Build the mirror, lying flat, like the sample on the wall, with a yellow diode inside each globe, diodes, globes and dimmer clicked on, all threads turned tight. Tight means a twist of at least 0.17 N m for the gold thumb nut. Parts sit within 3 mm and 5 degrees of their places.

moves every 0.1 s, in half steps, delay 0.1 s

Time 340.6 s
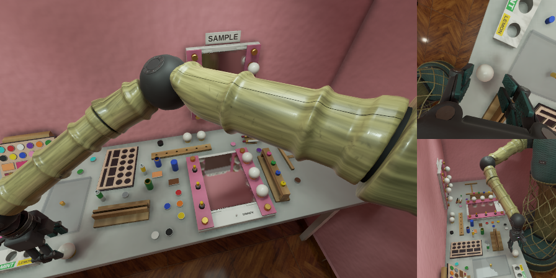C546 R381661294500600500469500595062e478553344

R506546498
R502536499
R502530499
R500526500
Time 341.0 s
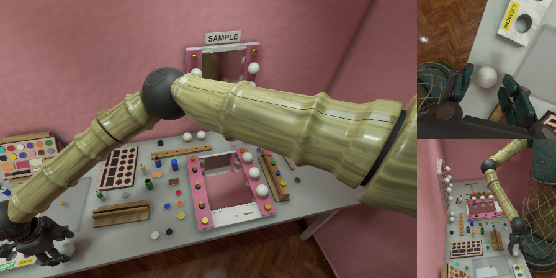C546 R382671293500600500469500595062e478559342

R500516500
hold
hold
R500500500500500500460
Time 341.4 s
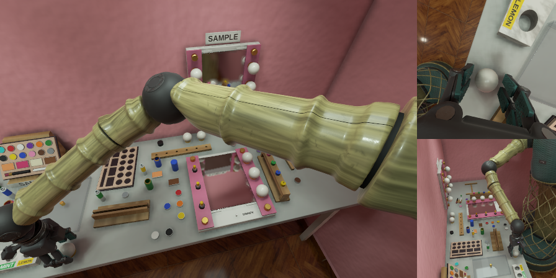C546 R382674293500600500469500595062e478561341

R500500500500500500460
R500500500500500500460
R500498500500500500460
R502500499500500500490
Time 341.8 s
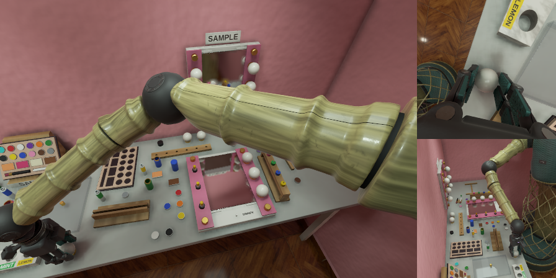C546 R382674293500600500469500595044e478561341

R500500500500500500490
R500500500500500500490
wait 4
R500466500
R500434500
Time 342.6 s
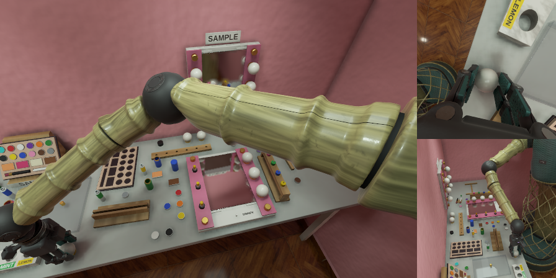C546 R382674293500600500469500595044e478561341

R504410501
R513406503
R539418514
R569440525
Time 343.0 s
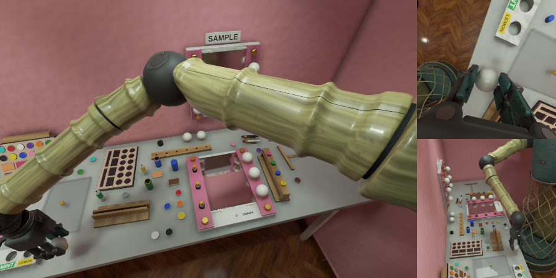C546 R383657294500600500469500595044e480550347

R594468532
R606488537e573478569
R610500538e579486568
R608502539e581486563
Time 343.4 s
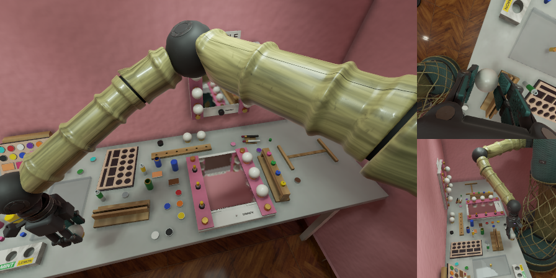C546 R401648300499600500469500595044e493541361

R609502536e580482559
R609502536e583486554
R610500538e587488553
R610498538e590484548
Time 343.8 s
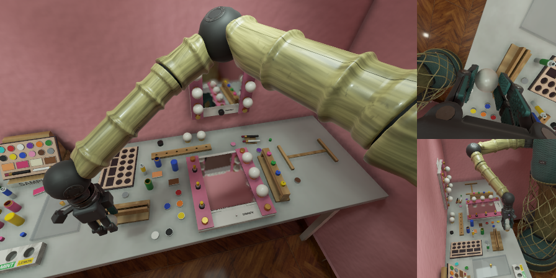C546 R425649308499600500469500595044e511538373

R612504538e593490545
R608500537e596490540
R608500539e599490537
R608500537e603492534
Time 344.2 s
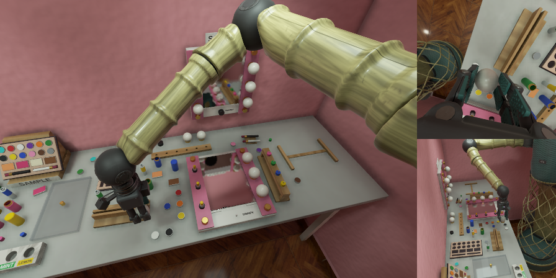C546 R448648317499600500469500595044e532535383

R608498537e605488529
R609502536e613496525
R608500537e620498521
R603500536
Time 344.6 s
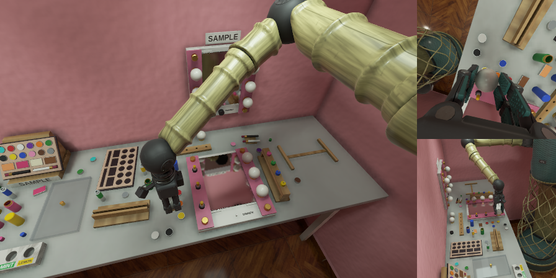C546 R472649325499600500468500595044e556534390

R587510530
R564520522
R532526512
R511526503
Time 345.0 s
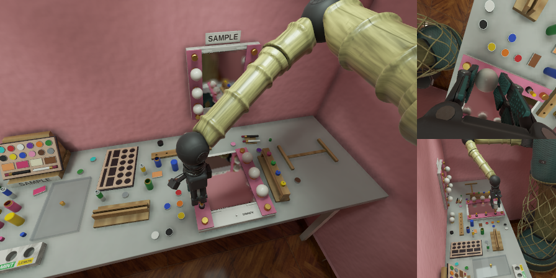C546 R491651331500600500469500595044e577534392

R502520499
R502514499
hold
R500502500
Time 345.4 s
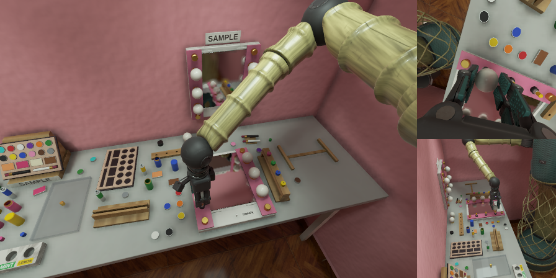C546 R492655332500600500468500595044e577536392

hold
hold
hold
hold
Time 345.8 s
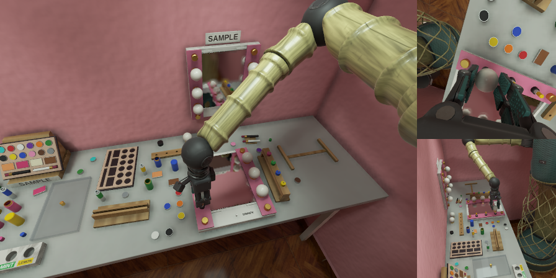C546 R492656332500600500469500595044e577536392

R503506497
R505514496
R503520497
R501524498
R499524498e496518499
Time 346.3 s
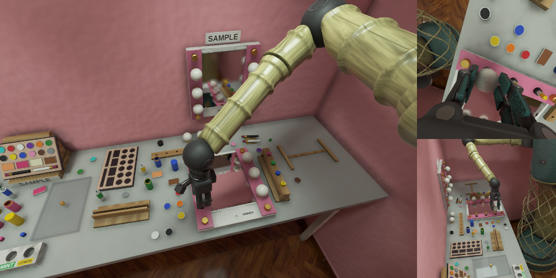C546 R493658332500600500468500595044e576537392

R500520500500496500500
R500516500500480500500
R499516498501464502500
R498512499501456502500
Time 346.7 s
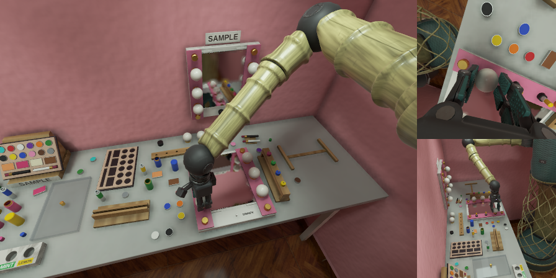C546 R493663332500600500463500593044e574540392

R500512500500456500500
R500514500500472500500
R500518500
R500524500
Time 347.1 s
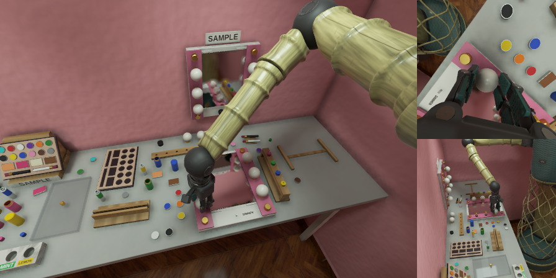C546 R493665332500600500438500579044e571538392

R500528500e496522499
hold
hold
R500528500499500498500
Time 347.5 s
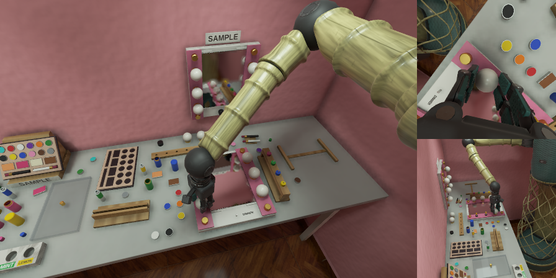C546 R493665332499600500438499578044e572539392

hold
R500518500
R500506500
R500496500
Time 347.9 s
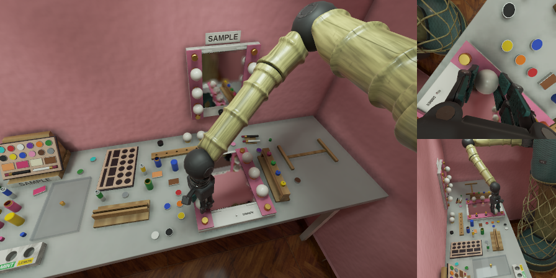C546 R493667332500600500437500578044e571540392

R500494500
hold
R500492500
hold
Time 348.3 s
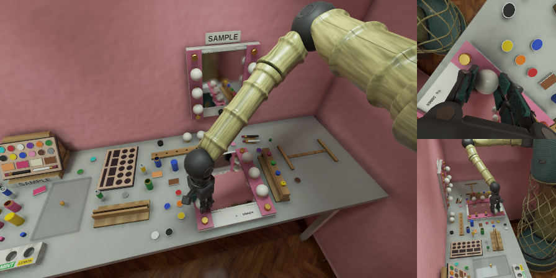C546 R493667332500600500437500578044e571539392

R500492500500500500512
hold
hold
hold
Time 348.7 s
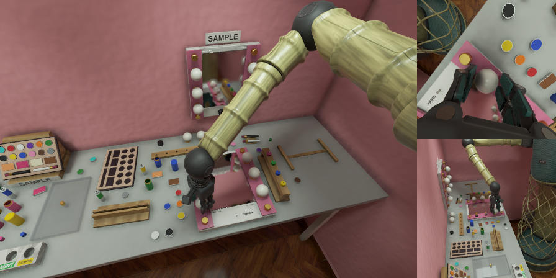C546 R493666332500600500437499578056e571539392

hold
hold
hold
R497472505
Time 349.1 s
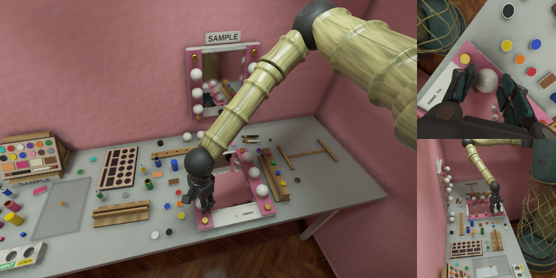C546 R493666332500600500437500578056e571539392

R490446515500498500488
R472448541502486499500
R454468567503472497500e489466499
R442486584503468497500e479478498
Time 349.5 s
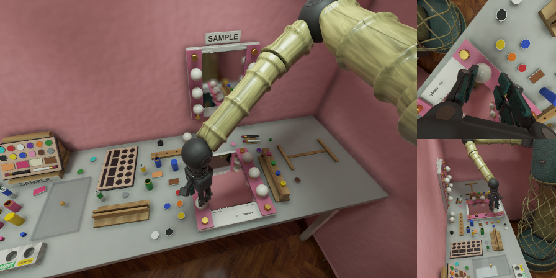C546 R490657336500600501434499575044e573533392

R439496589504468499500e477482498
R437498590504466499500e470486498
R441500587504466499500
R439498589506466500500
